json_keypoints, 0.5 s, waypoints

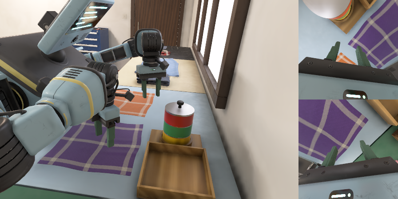R 395 -170 117, 0 0 -100, 78 -63 0, 66. L 500 82 180, 7 -6 -100, -86 -52 -3, 47. Base. Camera 613 -674 498, -14 90 -41, 98 18 5
{"right": {"points": [395.4, -169.1, 237.3, 361.6, -142.6, 117.3, 428.1, -196.8, 117.3]}, "left": {"points": [491.7, 88.5, 299.4, 471.2, 64.3, 178.8, 528.8, 99.0, 180.8]}, "base": [0.0, 0.0, 0.000]}

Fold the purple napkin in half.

{"right": {"points": [406.3, -174.2, 197.5, 371.0, -168.9, 77.6, 440.5, -180.9, 77.4]}, "left": {"points": [434.0, 114.3, 210.0, 400.0, 110.0, 89.8, 470.0, 115.5, 90.3]}, "base": [-0.1, 0.1, 0.000]}
